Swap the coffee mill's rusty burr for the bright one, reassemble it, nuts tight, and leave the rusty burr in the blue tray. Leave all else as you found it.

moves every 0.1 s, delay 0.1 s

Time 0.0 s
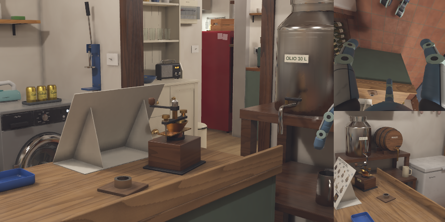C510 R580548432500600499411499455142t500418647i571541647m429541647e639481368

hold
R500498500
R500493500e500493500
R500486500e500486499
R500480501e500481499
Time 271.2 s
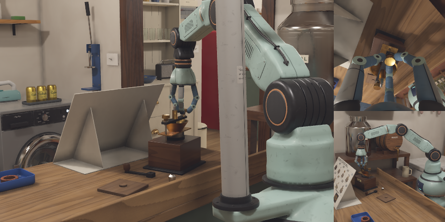C510 R510567647499600500583501444024t500481645i517512646m483510646e541486568

R500500500500445500500
R500500500500444500500t500499500m499501500
R500500500500443499500
R500500500500443499500m499500500
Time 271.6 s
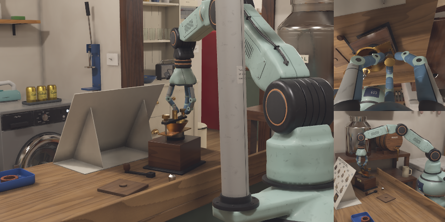C510 R510567647499600500597500525027t500479645i519512646m482511646e541486568

R500500500499444500500t500499501i501500500m498500500
R500500500499444500500t500498501
R500500500500444500500
R500500500500444499500
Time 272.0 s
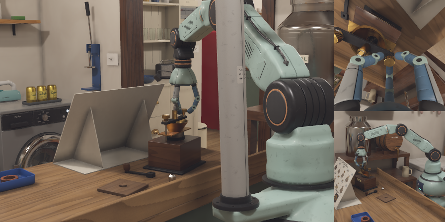C510 R510567647499600500545500589030t500477646i520511646m480512646e541486568

R500500500500444499500
R500500500500444500500
R500500500500444500500
R500500500500444499500
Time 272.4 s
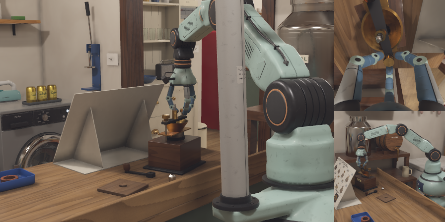C510 R510567647499600500463500593031t500477646i520511646m480512646e541486568

R500500500500444499500
R500500500500444499500
R500500500500443499500
R500500500499444500500
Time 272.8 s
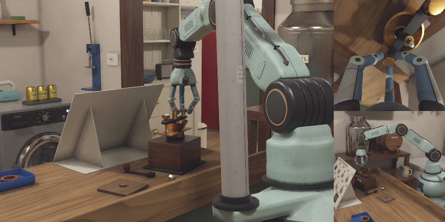C510 R510567647500600500406500534031t500477646i520511646m480512646e541486568

R500500500499444500500
R500501500500444499500i501500500
R500500500500444499500
R500500500500443500500
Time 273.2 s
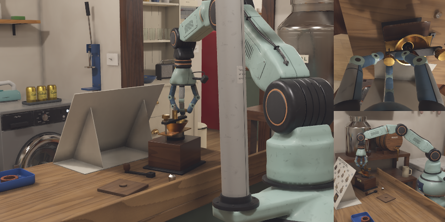C510 R510567647500600500412500452031t500477646i520511646m480512646e541486568

R500500500500444500500
R500500500500448500500
R500500500500467500500
R500500500
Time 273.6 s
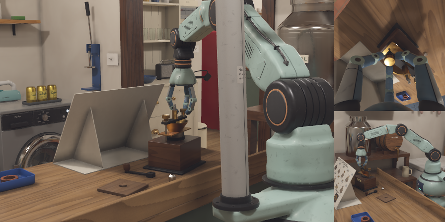C510 R510567647499600500476500403031t500477646i521512646m480512646e541486568

hold
hold
Rt500504500i496498500m503498500
hold
Rt500504500
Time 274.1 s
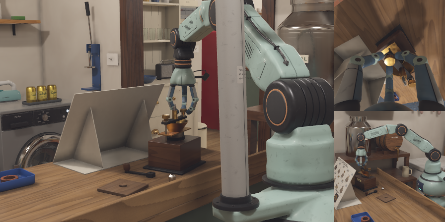C510 R510567647499600500486500401029t500477646i520511646m480511646e541486568

Rt500504500m503498500
Rt500505500i501501500m503498501
Rt500499500m503498501
Rt500502499i497498499m501499499
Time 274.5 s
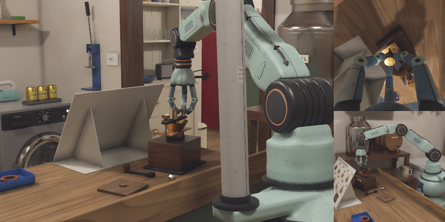C510 R510567647499600500486500401023t500482647i518510647m484509646e541486568

Rt500507497i491495497m507496496
Rt500508497i491495496
Rt500509497i491495496m508496496
R500500500500512500500t500509496i491494495m509495495
R500500500500535500500
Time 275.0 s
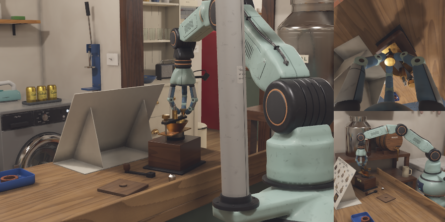C510 R510567647499600500483500401020t500483647i517510646m485508646e541486568

R500500499500551500500
R500500499500556500500i489494495
R500499499500556500500t500510495i488493494m510494494
R499499499500556501500t500512495i487493494m512493494
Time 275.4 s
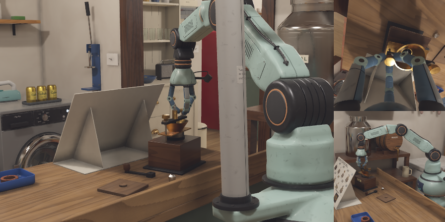C510 R510567647500600500421500439020t500482647i517509646m485508646e541486568

R499500499500556501500t500512494i487492493m513493493
R499500499500556500500
R499499499500557500500
R499499499500557501500
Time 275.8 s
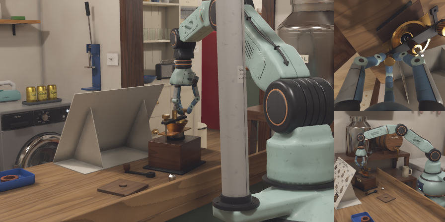C510 R510567647500600500402500519019t500483646i516509646m485508646e541486568

R498499499500557501500
R498499499500556501500
R498499499501556501500
R498499500501557500500
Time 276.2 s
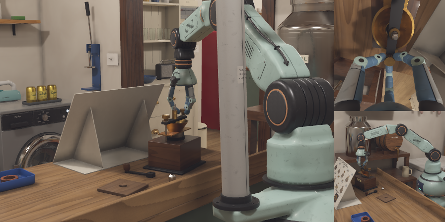C510 R510567647500600500450500586019t500483646i516509646m485508646e541486568

R498499500500557500500
R498499500500556501500
R498499500501556501500
R498499501501557501500
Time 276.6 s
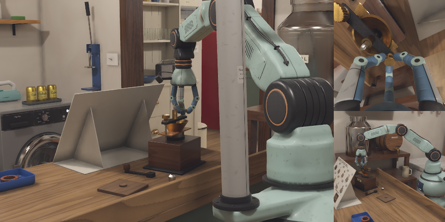C510 R510567647500600500532500595019t500483646i516510646m485508646e541486568

R498499501501557501500m513492493
R498499501501557501500
R498499501500557501500
R499499501500556501500
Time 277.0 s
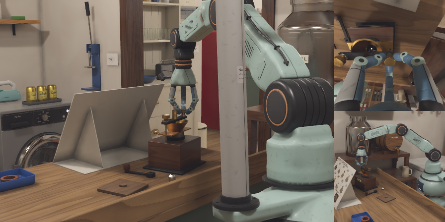C510 R510568647500600500593500538019t500483646i516510646m485508646e541486568

R499499501501556500500
R499499501501557500500
R499499501500557500500
R500499501500557501500
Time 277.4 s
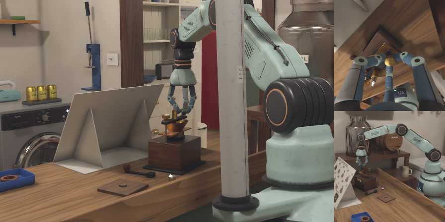C510 R510568647500600500589500455019t500483646i516510646m485508646e541486568

R500499501501544500500
R500499500500521500500
R500499500500505500500
Rt500509496i489492495m510492494
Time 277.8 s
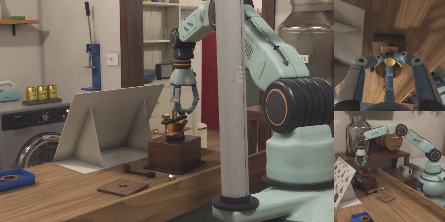C510 R510568647500600500556500417019t500483646i516510646m485508646e541486568

Rt500508497i492493496m508493495
R500500500500499500500t500504499i496497498m504497498
R500500501500497500500t500501500i499500500m501500500
R500500501500485500500t500498500i501501500m498501500
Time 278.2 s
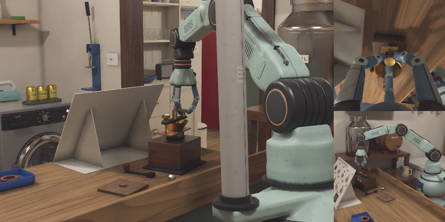C510 R510567647500600500557500418021t500482647i517510646m485508646e541486568

R500500500500463500500t500496500i503502500m497502500
R500500500500449500500t500497499
R500500500500444500500
R500500500500444499500t500498500i501500500m498501500
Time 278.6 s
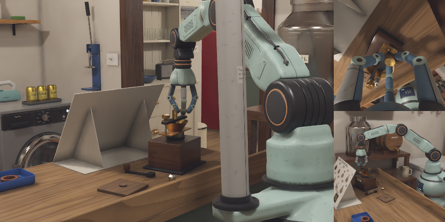C510 R510567647499600500593501462027t500479646i520512646m482510646e541486568

R500500500500444499500m498501500
R500500500500444500500t500498500
R500500500500444500500m499501500
R500500500500444499500t500499500
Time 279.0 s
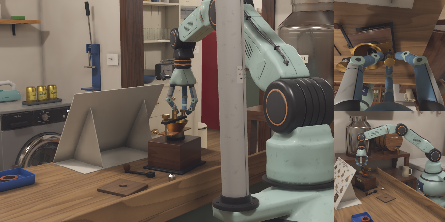C510 R510567647500600500589500545030t500477646i520512646m480511646e541486568

R500500500499444499500
R500500500499444500500
R500500500500444500500
R500500500500444500500
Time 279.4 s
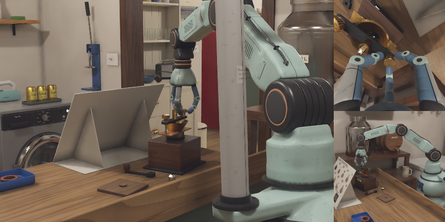C510 R510567647499600500526500597031t500476646i520512646m480512646e541486568

R500499500500444499500
R500500500500444499500
R500500500500444500500i501500500
R500500500500444500500
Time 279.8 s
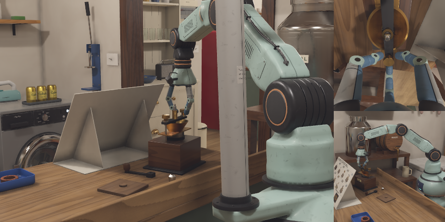C510 R510567647500600500444500583031t500476646i520512646m480512646e541486568

R500500500500444499500
R500500500500444499500
R500500500500444499500
R500500500500444499500
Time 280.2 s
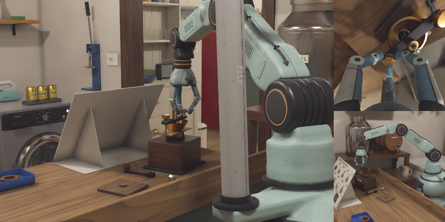C510 R510567647499600500401499513032t500476646i521512646m480512646e541486568

R500500500499444499500
R500500500500443500500
R500500500500444500500
R500499500500444499500
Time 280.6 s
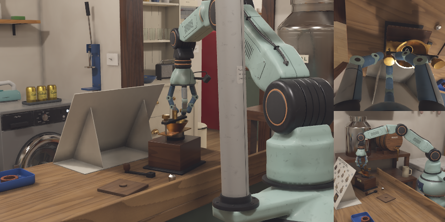C510 R510567647499600500424499434032t500476646i521512646m480512646e541486568

R500500500500444499500
R500500500500456500500
R500500500500479500500
R500500500500495500500
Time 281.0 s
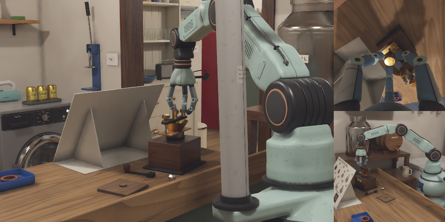C510 R510567647500600500485500401032t500476646i521512646m480512646e541486568

hold
hold
Rt500504500i496498500m504498500
hold
Rt500504500i496498500
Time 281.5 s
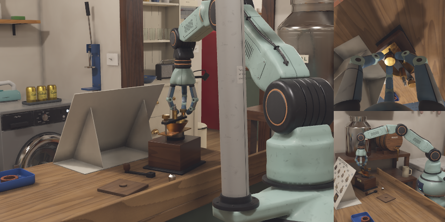C510 R510567647500600500486500401028t500478646i519511646m481511646e541486568

Rt500504500i496498500m504498500
Rt500504500i501500500
Rt500501500i498499499m500499500
Rt500504498i492495496m505497497
Rt500508496i487493494m510494495
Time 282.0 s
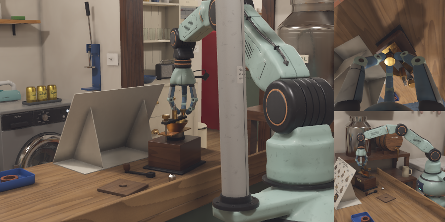C510 R510567647500600500486500401022t500481647i518510647m484509647e541486568

R500500500500513500500m509495495
R500500500500535500500i489494495
R500499500500551500500
R500499499500555501500
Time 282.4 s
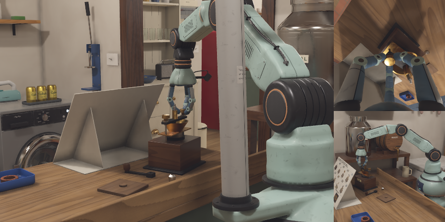C510 R510567647500600500453500412020t500482646i517509646m485509646e541486568

R500500499500556501500t500509496i487493494m510494495
R500500499500557500500t500510495i486492493m512493494
R499499500500557500500t500511494m513493493
R499499500500556500500t500511495
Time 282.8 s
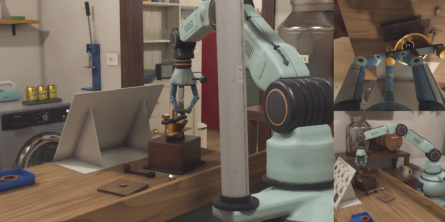C510 R510567647500600500403500477020t500482646i516509646m485508646e541486568

R499499499500556501500i486493493m513494493
R499499499500556501500
R499499499500557500500
R499499499500557500500
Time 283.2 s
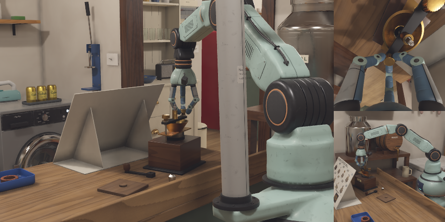C510 R510567647500600500419500558019t500482646i516509646m485508646e541486568

R499499499501556501500
R499499500501557501500
R498499500500557501500
R498499500500556501500
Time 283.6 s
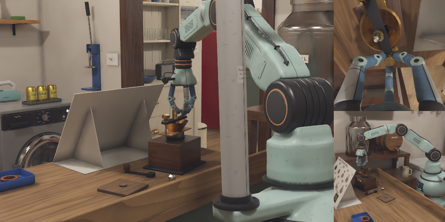C510 R510567647500600500491500600019t500482646i515509646m485508646e541486568

R499499500500556500500
R499499500500557500500
R498500500501557501500
R499499501501557501500i487491493
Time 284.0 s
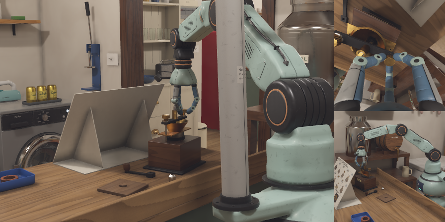C510 R510568647500600500569500573019t500483646i515510646m485509646e541486568

R499499501500556500500
R499500501500556500500
R499499501501556500500
R499499500501557501500
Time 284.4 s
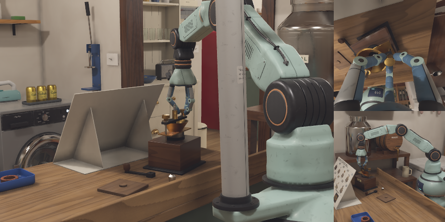C510 R510568647500600500600500497019t500483646i516509646m485509646e541486568

R499500500501557501500
R500500501500556500500
R500499501500544500500
R500499500500522500500
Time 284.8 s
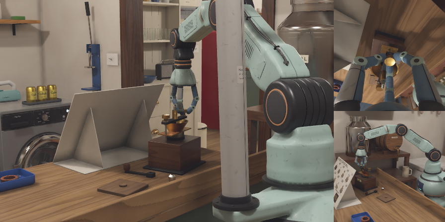C510 R510568647500600500565500424019t500483646i516509646m485509646e541486568

hold
Rt500506497i490494495m508495496
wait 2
Rt500507497
R499499501
hold
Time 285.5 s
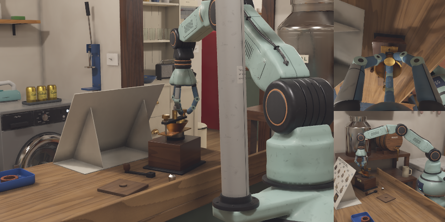C510 R510567647500600500556500417020t500482646i517509647m485509646e541486568

Ri489493494m509494495
Rt500508496i487492493m511493494
Rt500510495i486492492m512492493
Rt500508496i489493494m510494495
R500499500500498500500t500502499i496498498m503498498
R500499500500493500500t500498500i501500500m499501500
R500499500500474500500t500496500i503501500m497502500
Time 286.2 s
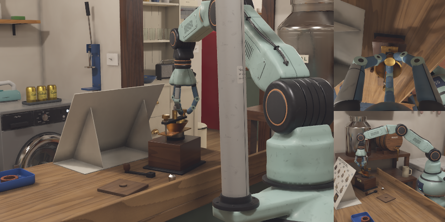C510 R510567647500600500557500418020t500483646i517510647m485509646e541486568

R500499500500455500500t500496500i503501500m497502500
R500500500500446500500
R500500500500445500500i502501500m498501500
R500500500500444500500t500499501
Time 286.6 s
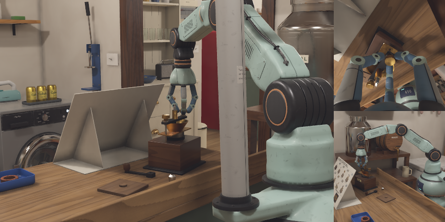C510 R510567647500600500593500462028t500478646i520511647m482511646e541486568

R500500500500444500500t500499501m498500501
R500500500500444499500
R500500500500444499500t500499500
R500500500500443500500
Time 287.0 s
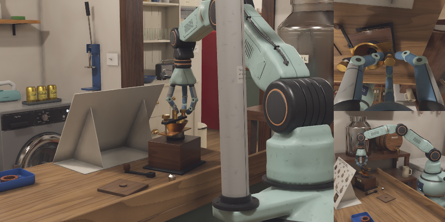C510 R510567647500600500590500544031t500477647i521512647m480512647e541486568

R500500500499443500500
R500500500500445499500
R500500500500444499500
R500499500500444500500
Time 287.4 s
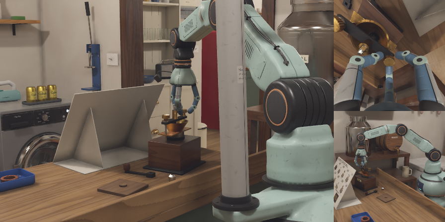C510 R510567647500600500526500597032t500476647i521512647m479512647e541486568

R500500500499444500500
R500500500500444499500
R500500500500444499500
R500500500500444500500
